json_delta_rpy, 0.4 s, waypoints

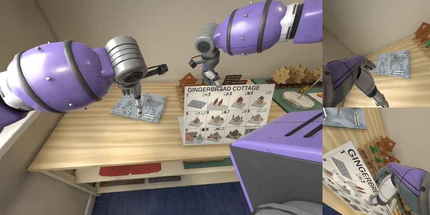R 426 -448 260, -60 -37 -71, 80 -33 -50, 43, tips 15 18 124, 24 76 125, 6 76 125, -10 40 66. L 477 -86 276, 0 0 -100, -100 0 0, 96, tips 15 12 123, 21 -106 124, 4 -106 125, -13 -107 122. Base. Camera 133 -34 576, 64 -30 -71, -43 -91 0

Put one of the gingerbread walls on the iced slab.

{"right": {"position": {"x": -4.0, "y": -2.6, "z": -5.2}, "grip": 0.40, "thumb": {"thumb_x": 0.0, "thumb_y": 3.5, "thumb_z": 0.0}, "index": {"index_x": 0.0, "index_y": -4.0, "index_z": 0.0}, "middle": {"middle_x": 0.0, "middle_y": -3.0, "middle_z": 0.0}, "ring": {"ring_x": 0.0, "ring_y": 0.0, "ring_z": -0.7}}, "left": {"position": {"x": 0.1, "y": 0.1, "z": 0.1}}}
